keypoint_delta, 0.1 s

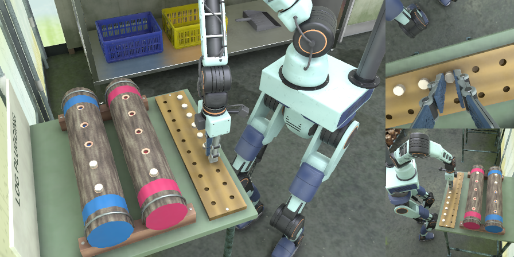R 55 846 734, 0 100 0, 34 0 -94, 18. Base. Camera 887, 0 71 70, 100 0 0

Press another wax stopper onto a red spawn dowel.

R496479499506500483494500516 B500500500
